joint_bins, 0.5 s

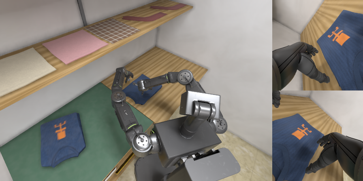R joints 115 -7 -126 80 90 -81 136, 559 20 919, 10 4 -99, 60 -80 3, 76, tips 12 -5 105, 18 84 106, 3 83 105, -11 84 102, -24 82 89. L joints 90 17 -93 37 112 -52 -44, 729 123 919, 13 6 -99, -58 81 -3, 75, tips 13 4 104, 18 -83 105, 3 -83 106, -10 -84 102, -23 -82 89. Torso joints 650. Base. Camera -127 310 1766, 63 -19 -75, -26 -96 2

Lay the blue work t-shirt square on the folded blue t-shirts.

127 129 128 128 127 129 128 240 128 128 128 128 128 128 128 128 128 128 128 128 128 128 128 127 127 129 128 127 130 128 236 128 128 128 128 128 128 128 128 128 128 128 128 128 128 128 128 128 128 128
